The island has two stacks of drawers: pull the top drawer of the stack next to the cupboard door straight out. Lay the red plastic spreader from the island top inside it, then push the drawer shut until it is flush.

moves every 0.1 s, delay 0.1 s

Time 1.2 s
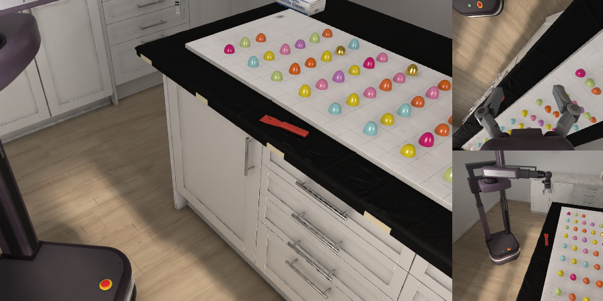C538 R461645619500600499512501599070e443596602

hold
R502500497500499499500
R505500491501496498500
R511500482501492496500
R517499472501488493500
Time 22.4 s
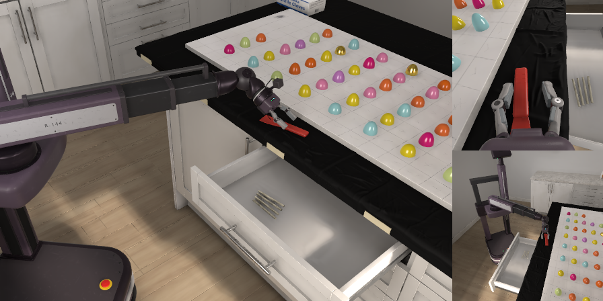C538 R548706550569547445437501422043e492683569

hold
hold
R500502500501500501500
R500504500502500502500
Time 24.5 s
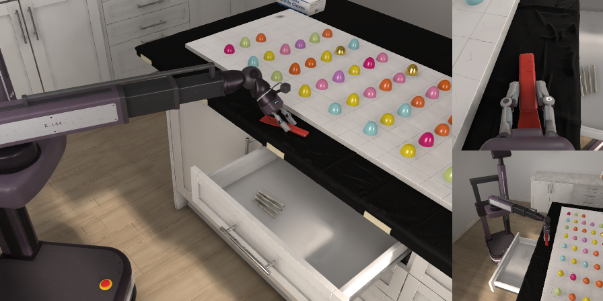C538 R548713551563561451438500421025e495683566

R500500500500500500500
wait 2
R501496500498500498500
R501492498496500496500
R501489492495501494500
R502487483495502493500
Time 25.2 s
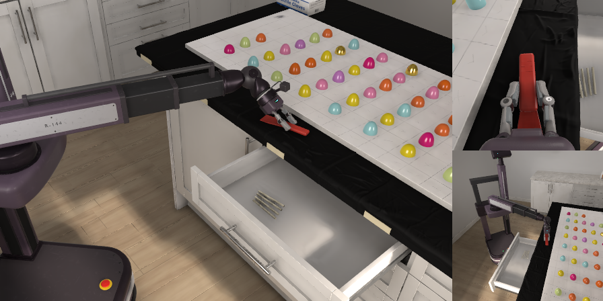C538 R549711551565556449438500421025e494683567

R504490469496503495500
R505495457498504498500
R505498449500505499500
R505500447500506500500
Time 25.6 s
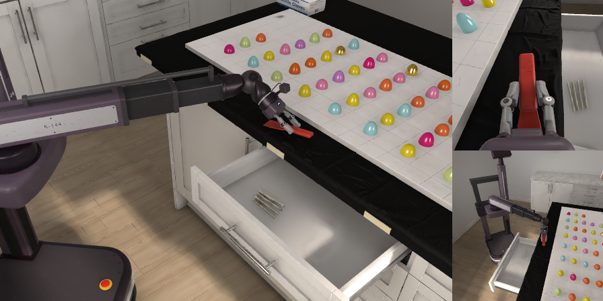C538 R550707536565550443434500425025e495683554

R506500447500506501500
R506500447500506500500
R506500446500506500500
R506501447501506501500
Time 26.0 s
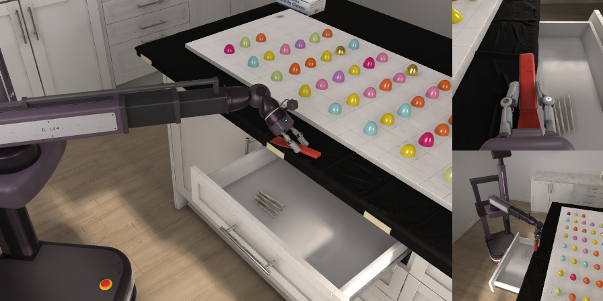C538 R553708512560550438428500431025e500683536

R506503449502505502500
R505505451503504503500
R504509454505503505500
R504513457507502506500
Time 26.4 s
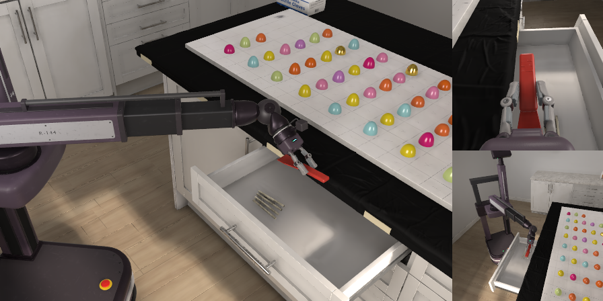C538 R555710490554554435423500436025e505683517

R505514459509501507500
R505514459509501507500
R504514460508501507500
R503513463507501506500
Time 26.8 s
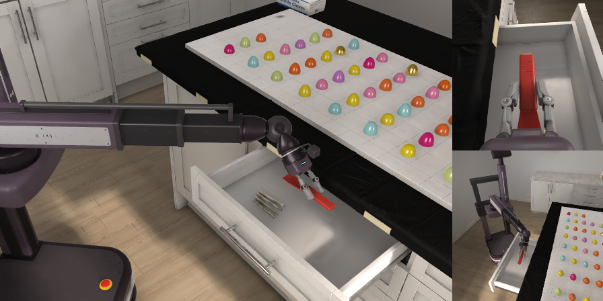C538 R557716472546567442422500437025e510683499

R503509473506501505500
R502505483504501503500
R501502492
hold
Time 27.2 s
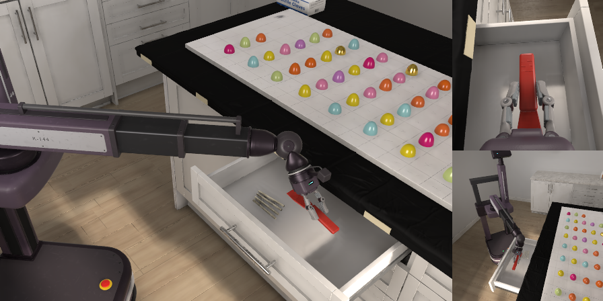C538 R558719461541574447421500438025e513683489

hold
hold
R500504500e500504500
R500510500e500510500
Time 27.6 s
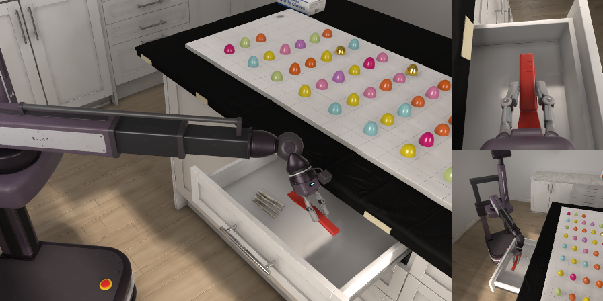C538 R558720461541574447421500438025e513684489

R500518500e500517499
R500524500e500521499
R500529500e502523498
R500529500e502522498
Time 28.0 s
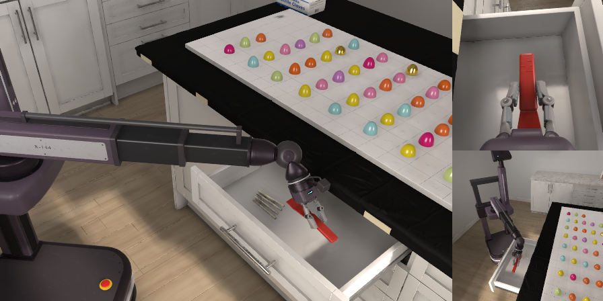C538 R558729461541575448421500438025e514692489

R500526500e501522499
R500525500e500522500
R500527500e500522499
R500527500e500522499
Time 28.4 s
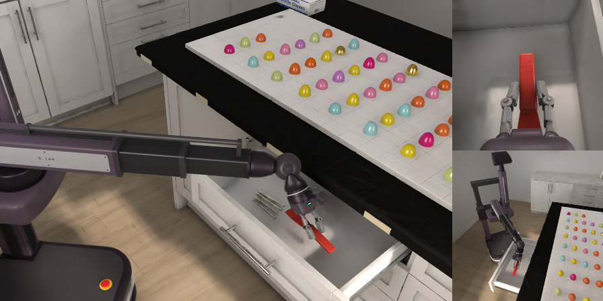C538 R558739461540576448421500438025e514702489

R500526500e500522499
R500525500e499522500
R500520500e498522502
R500513500e498515502
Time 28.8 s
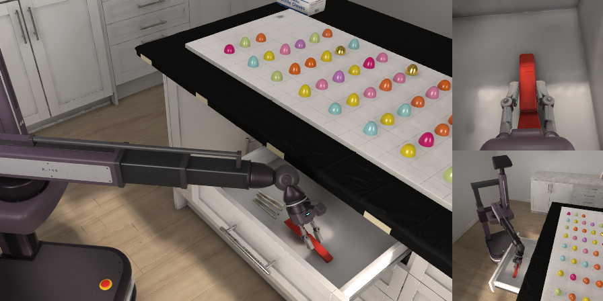C538 R558749461541574447421500438026e513712489

Re499505500
R500500500501500501500
hold
hold
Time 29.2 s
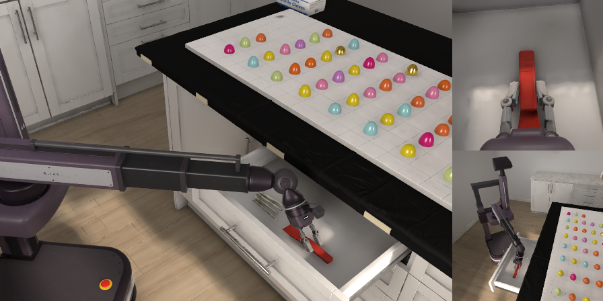C538 R558750461541574447421500438025e513714489

hold
R500500500500500500521
hold
hold
hold
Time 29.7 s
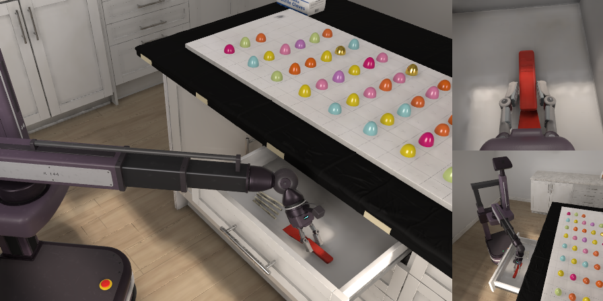C538 R558750461541574447421500438038e513714489

hold
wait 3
R500499500
R500493500e500493500
R500484500e500484500
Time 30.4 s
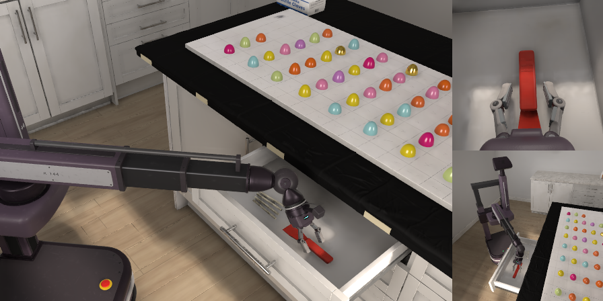C538 R558750461541574447421500438046e513713489

R500476500e499479501
R500472500e498478502
R500472500e498478502
R500473500e499478501
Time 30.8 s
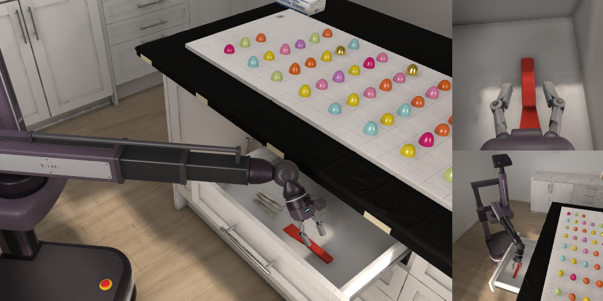C538 R558740461542573446421500438046e513703490

R500473500e499478501
R500474500e499478500
R500479500e501478499
R500487500e502484498
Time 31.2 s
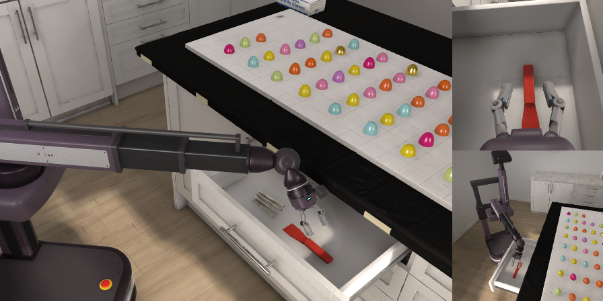C538 R558730461542573446421500438046e513693490

hold
hold
hold
hold
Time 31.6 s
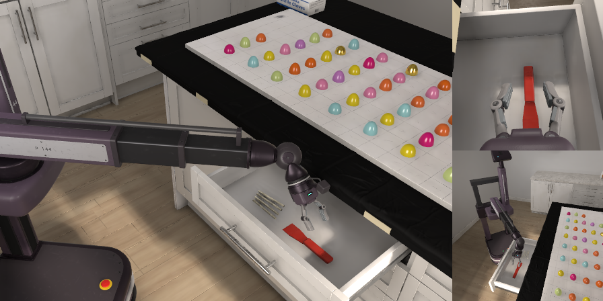C538 R558728461541574447421500438046e513691489

R497497499499499498500
R493494498499499495500
R487490497498499490500
R482486495498499486500
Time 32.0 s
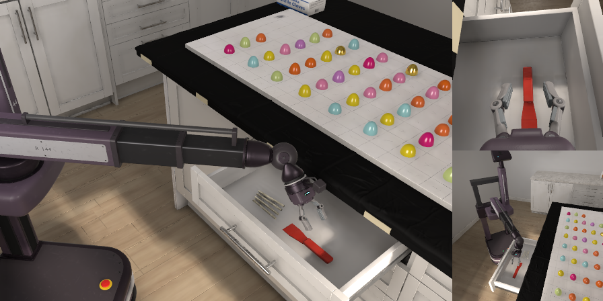C538 R555725460548570447422505437046e507691489

R479483494498498484500
R478481494499497483500
R478481494501496482500
R477483494503495482500
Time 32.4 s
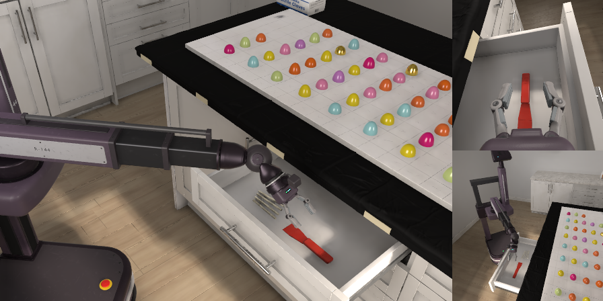C538 R546718458566555448429524434046e489691487

R475488493506495485500
R474493493510494488500
R473496493513494490500
R472498493514494492500
